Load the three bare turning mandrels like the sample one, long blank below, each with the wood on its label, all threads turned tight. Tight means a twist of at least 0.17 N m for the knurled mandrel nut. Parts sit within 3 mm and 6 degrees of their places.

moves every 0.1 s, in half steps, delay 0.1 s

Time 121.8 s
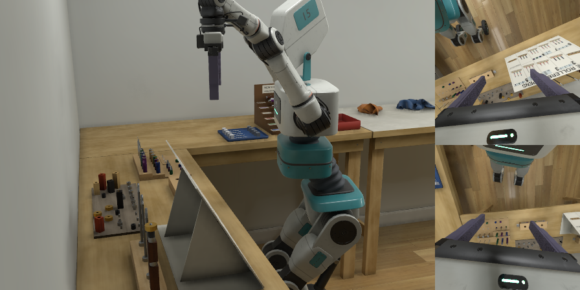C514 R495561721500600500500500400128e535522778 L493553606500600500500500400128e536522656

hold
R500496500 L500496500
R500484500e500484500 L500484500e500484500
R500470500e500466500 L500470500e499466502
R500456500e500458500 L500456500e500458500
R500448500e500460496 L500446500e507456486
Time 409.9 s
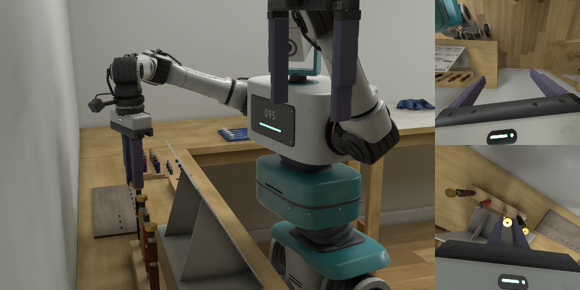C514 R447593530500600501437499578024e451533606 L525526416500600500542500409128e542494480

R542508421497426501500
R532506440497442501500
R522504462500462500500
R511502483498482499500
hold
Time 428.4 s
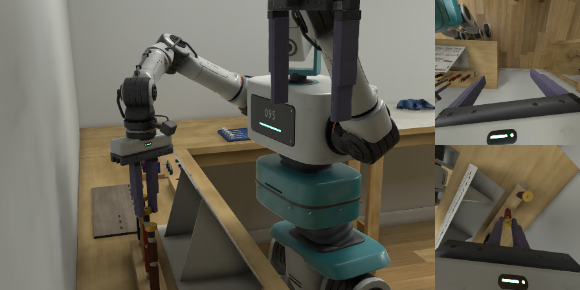C514 R454602510500600500414500450024e465520583 L525526416500600500542500409128e542494480

R498500499500522500500
hold
hold
hold
hold
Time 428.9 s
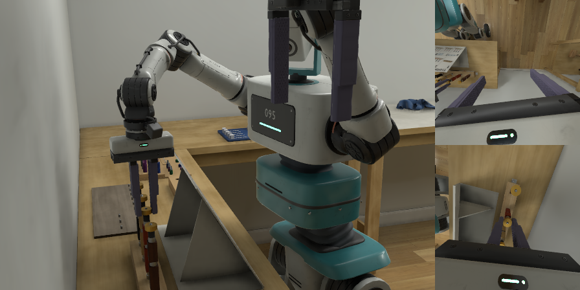C514 R454602510500600500406500467024e466519583 L525526416500600500542500409128e542494480

hold
R500502500500492500500
R502500501500454500500e495506502
R502500501500414500500
R501500503500396500500e484520505
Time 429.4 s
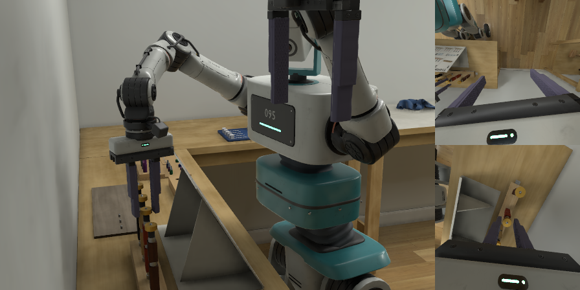C514 R454602510500600500422500437035e464521583 L525526416500600500542500409128e542494480

R499502502500392500500
R500500500500392500500e486520502
R500500500500394500500
R500500500500394500500
R500500500500394500500e489518499
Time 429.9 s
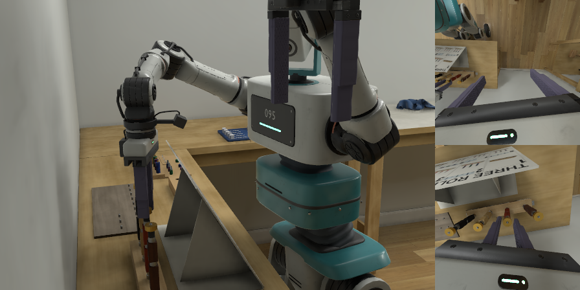C514 R454602510500600500512500401035e460527585 L525526416500600500542500409128e542494480

R500500500502392501500
R500500500502392501500e494516499
R500500500500394500500
R501500498500394500500e493516501
R500502500500392500500
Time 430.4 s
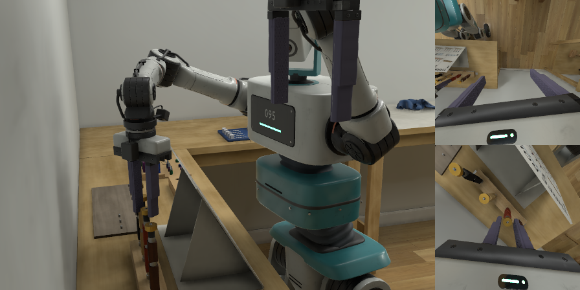C514 R454602510500600500590500457035e458532585 L525526416500600500542500409128e542494480

R500500500500392500500e494514499
R500500500500394500500
R500500500500394500500
R500502500500392500500e496512500
R500500500500392500500
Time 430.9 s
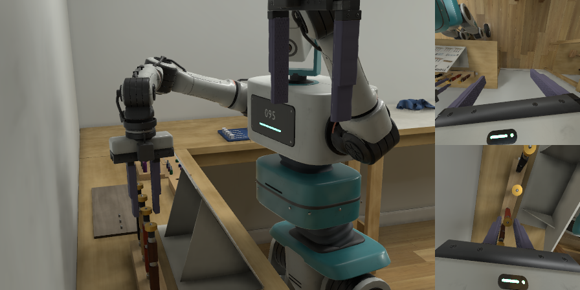C514 R454602510500600500584500554035e456536585 L525526416500600500542500409128e542494480

R500500500500392500500
R500500500500394500500e496512498
R500500500500394500500
R500500500499392502500e497508501
R500500500500392500500
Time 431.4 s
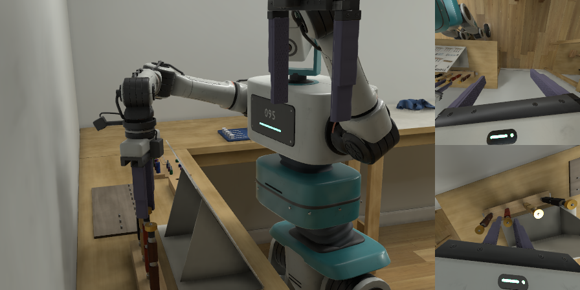C514 R454602510500600500499500600035e455539585 L525526416500600500542500409128e542494480

R500498500500394500500
R500500500500394500500e497508501
R500502500500392500500
R500500500500392500500
R500500500500400500465e499504502
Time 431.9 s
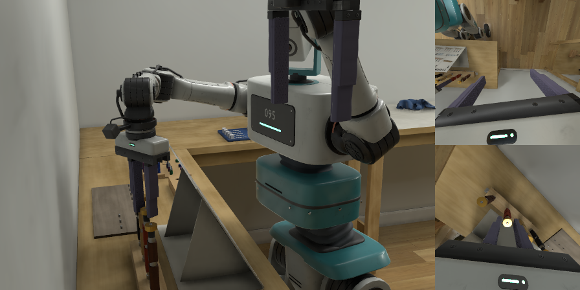C514 R454602510500600500414500552035e454543584 L525526416500600500542500409128e542494480

R500500500500434500500
R500500500500472500500
hold
hold
R500500500500500500500
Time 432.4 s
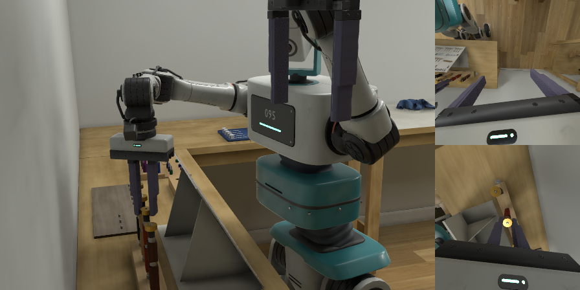C514 R454602510500600500403500523024e454542584 L525526416500600500542500409128e542494480

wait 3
R500500500500546500500
R500500500500590500500
R500500500500606500500e502490501
R500500500500608500500
R500500500500608500500e504486502
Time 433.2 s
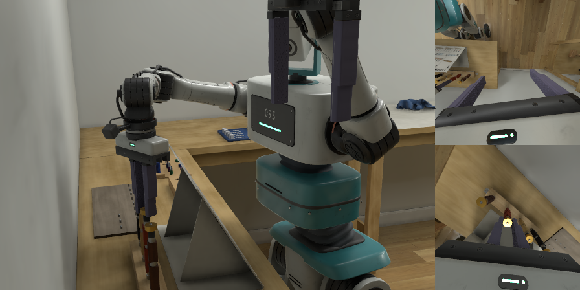C514 R454602510500600500444500583024e455541585 L525526416500600500542500409128e542494480

R500500500500608500500
R500500500500608500500
R500500500500608500500e503488499
R500500500500608500500
R500500500500608500500e504484500
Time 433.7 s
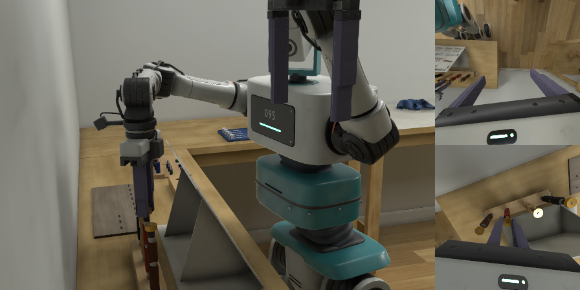C514 R454602510500600500541500591024e455538585 L525526416500600500542500409128e542494480

R501500498500608500500
R501500498500608500500
R501500498500608500500e505486498
R499500497500608500500
R499500497500608500500e508482497
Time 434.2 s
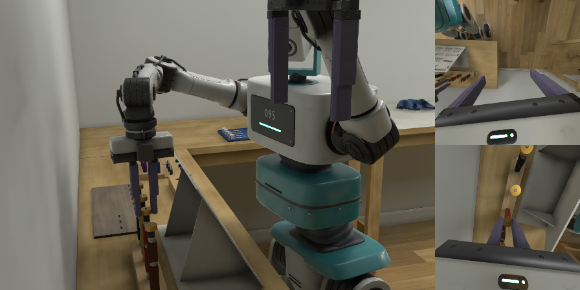C514 R454602510500600500599500513024e456534585 L525526416500600500542500409128e542494480

R498500499500608500500
R498500499500608500500
R498500499500608500500e510478498
R498500499500608500500
R498500499500608500500
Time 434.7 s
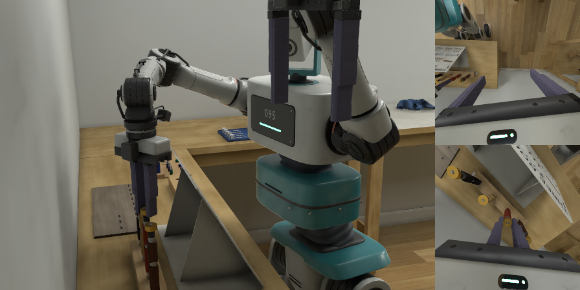C514 R454602510500600500563500422024e459529585 L525526416500600500542500409128e542494480

R498500499500608500500e512482495
R498500499500608500500
R498500499500608500500
R498500499500608500500e514478494
R498500499500608500500
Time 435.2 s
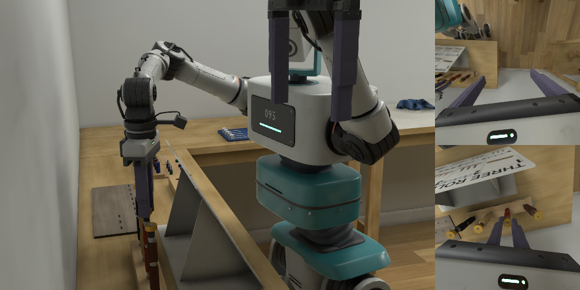C514 R454602510500600500467500406024e462524584 L525526416500600500542500409128e542494480

R498500499500608500500
R498500499500608500500e517478493
R498500499500600500510
R498500499500562500500
R498500499500522500500
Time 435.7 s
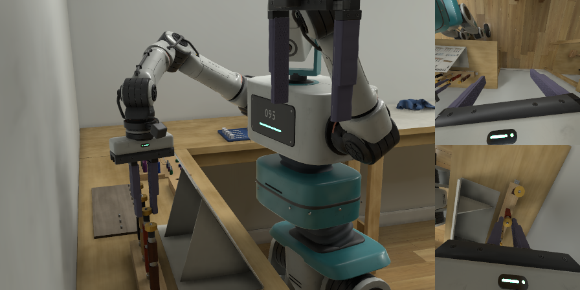C514 R454602510500600500406500465024e465520583 L525526416500600500542500409128e542494480

hold
hold
hold
R502500501500492500500
R502500501500458500500
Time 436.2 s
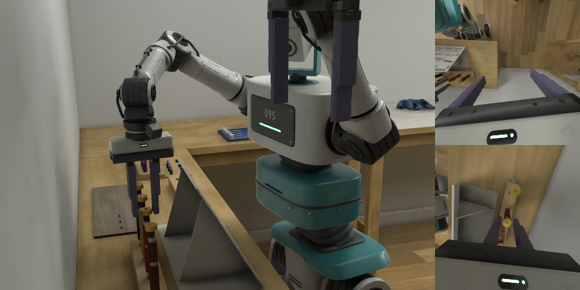C514 R454602510500600500407500464034e465520583 L525526416500600500542500409128e542494480

R500502500502420501500e490514502
R499502502502402501500
R500500500500400500500e487518504
R500500500501400498500
R500500500500400500500
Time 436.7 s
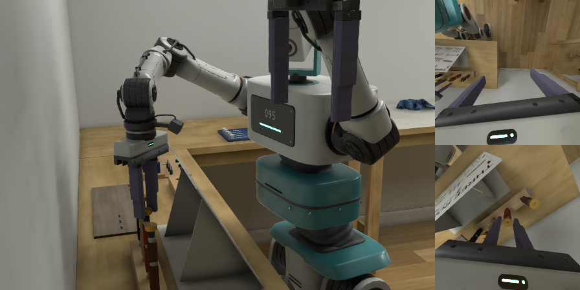C514 R454602510500600500466500406034e462525584 L525526416500600500542500409128e542494480

R500500500500400500500e489516504
R500500500500400500500
R500500500500400500500e493512501
R500500500500400500500
R500500500500400500500
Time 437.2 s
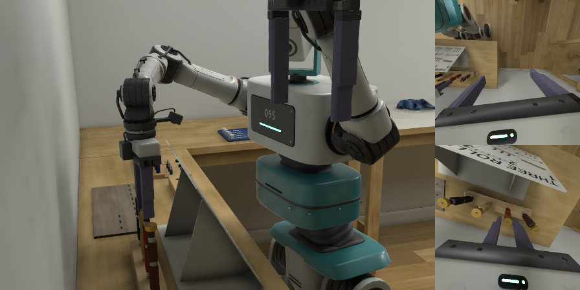C514 R454602510500600500557500418034e459529585 L525526416500600500542500409128e542494480

R499500502502400501500
R500500500500398500500e494514499
R500500500500398500500
R500500500500400500500
R500500500500400500500e496512498
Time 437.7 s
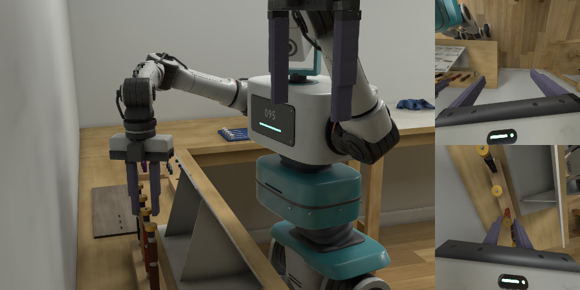C514 R454602510500600500600500498034e457534585 L525526416500600500542500409128e542494480

R500500500500400500500
R500500500500400500500
R500500500500400500500e496510500
R500502500500400500500
R500500500500400500500
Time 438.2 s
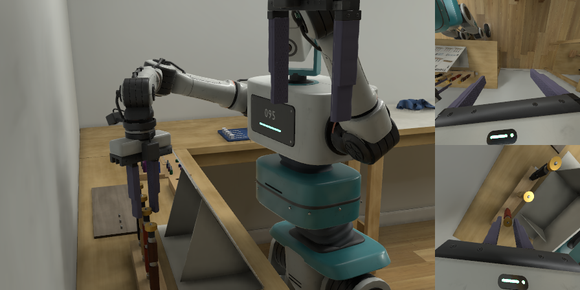C514 R454602510500600500560500580034e455538585 L525526416500600500542500409128e542494480

R500500500500400500500e498508504
R500500500500400500500
R500500500499406502466
R500500500500438500500
R500500500500474500500
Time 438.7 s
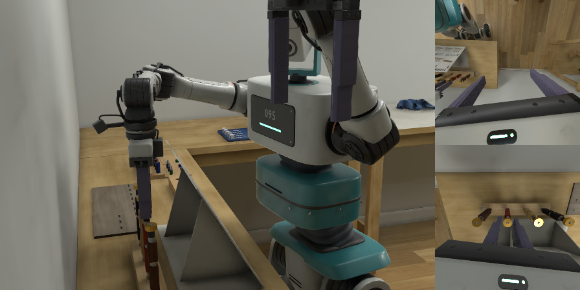C514 R454602510500600500481500598034e455540585 L525526416500600500542500409128e542494480

R501500498500492500500
hold
hold
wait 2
R500500500500544500500e502490501
R500500500500588500500
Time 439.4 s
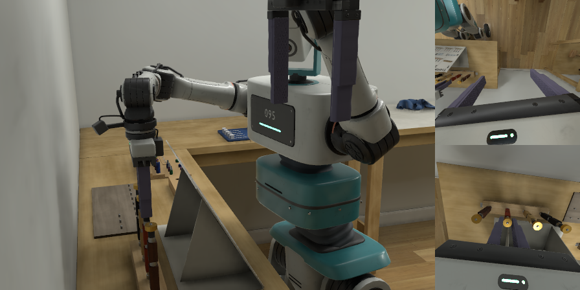C514 R454602510500600500482500598024e455540585 L525526416500600500542500409128e542494480

R500500500500602500500
R501500498500602500500e504488500
R501500498500604500500
R501500498500604500500e505484503
R501500498500604500500
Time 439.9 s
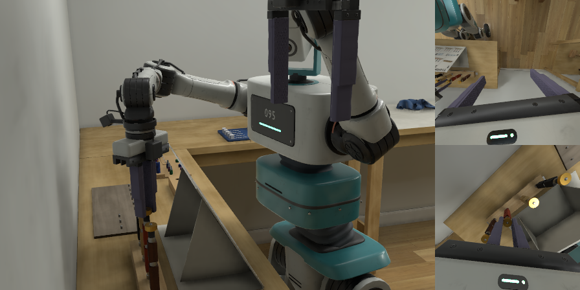C514 R454602510500600500570500571024e456537585 L525526416500600500542500409128e542494480

R501500498500604500500
R499500497500604500500e507484499
R499500497500604500500
R499500497500604500500
R499500497500604500500e507482499
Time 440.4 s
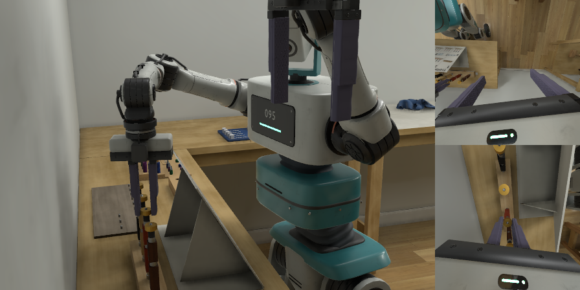C514 R454602510500600500598500481024e457533585 L525526416500600500542500409128e542494480

R499500497500604500500
R499500497499604502500
R498500499499604502500e510480498
R500500500500604500500
R500500500501606498500
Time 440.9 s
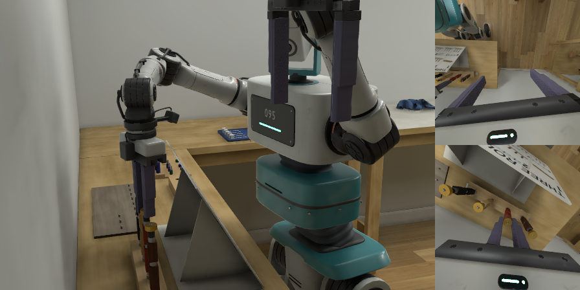C514 R454602510500600500540500408024e459528585 L525526416500600500542500409128e542494480

R500500500500606500500e512480495
R500500500500606500500
R501500498500598500500
R500500500500562500500
R498500499500524500500e507490499
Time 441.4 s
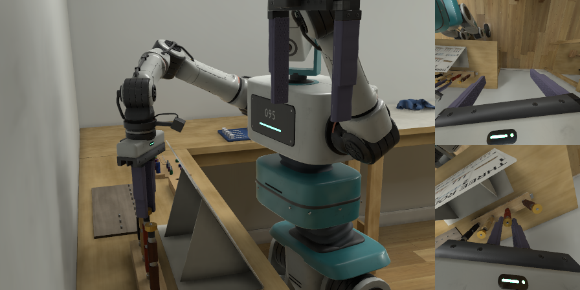C514 R454602510500600500452500412024e462524584 L525526416500600500542500409128e542494480

hold
hold
R498500499499538502500
R498500499499574502500
R501500498500586500500
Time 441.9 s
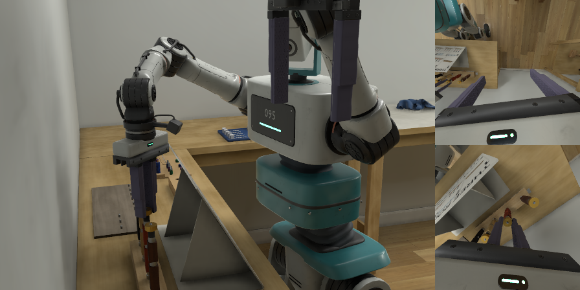C514 R454602510500600500433500426024e463522584 L525526416500600500542500409128e542494480

R499500497500582500500e514484494
R498500499500552500500
R498500499500520500500
hold
hold
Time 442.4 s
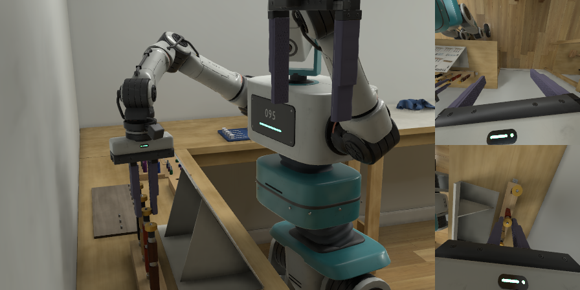C514 R454602510500600500407500464024e465520583 L525526416500600500542500409128e542494480

R498500499499500502511
hold
hold
hold
hold
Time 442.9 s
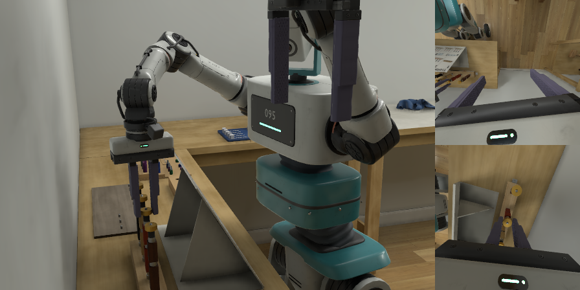C514 R454602510500600500407500464035e465520583 L525526416500600500542500409128e542494480

hold
R502498501500500500503
R502484501
R501464503500498500509
R499440506500490500500
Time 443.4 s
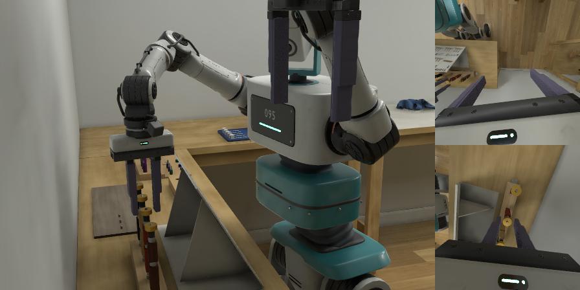C514 R454598510500600500407500464047e466519584 L525526416500600500542500409128e542494480

R495426513501478498513e511476514
R488436532503454499500
R485454548502430501512
R480470557500420500500
R480476557500418500512e479500559
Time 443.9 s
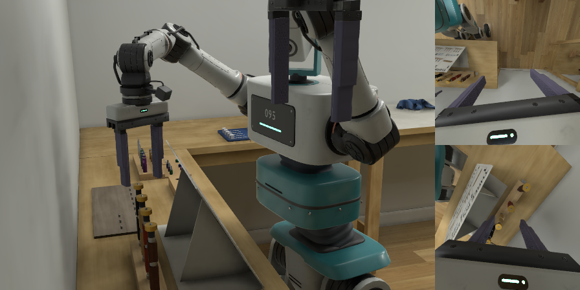C514 R451583520499600500435500424072e464515594 L525526416500600500542500409128e542494480

R481480555500418500500e482502554
R482480554503420499506e484506550
R483484547503432499500e485508542
R488488537500448500500e489506530
R495494520500472500500
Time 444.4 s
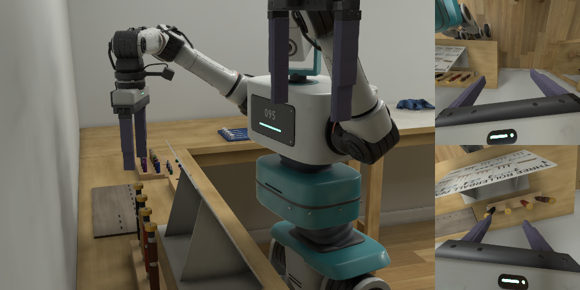C514 R446578533499600500496499400090e459516607 L525526416500600500542500409128e542494480

hold
hold
hold
hold
hold
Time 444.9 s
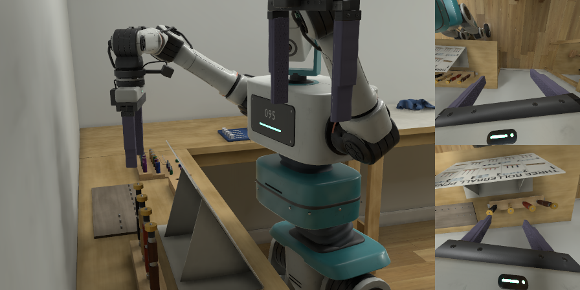C514 R446578534500600500499500400090e459517608 L525526416500600500542500409128e542494480

hold
hold
hold
hold
hold
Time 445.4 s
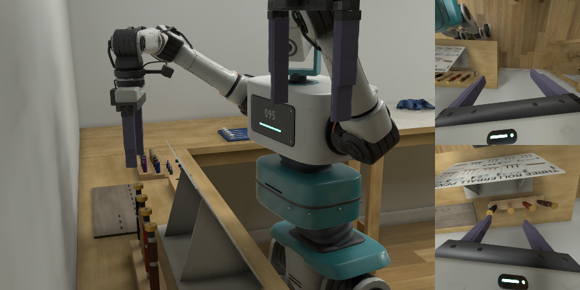C514 R446578534500600500499500400090e459517608 L525526416500600500542500409128e542494480

done
